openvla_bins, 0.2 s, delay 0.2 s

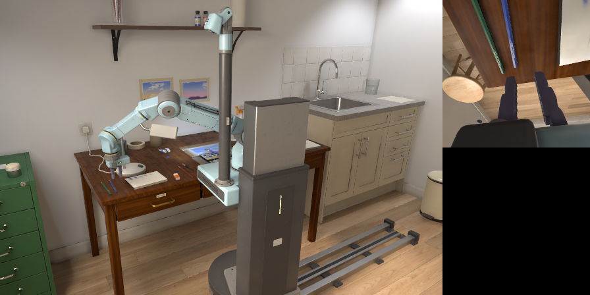R -506 135 1587, 1 94 33, 83 -19 53, 23. Base. Camera 731, 1 -94 -33

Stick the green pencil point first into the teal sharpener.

109 141 137 128 128 128 73 128 128 128
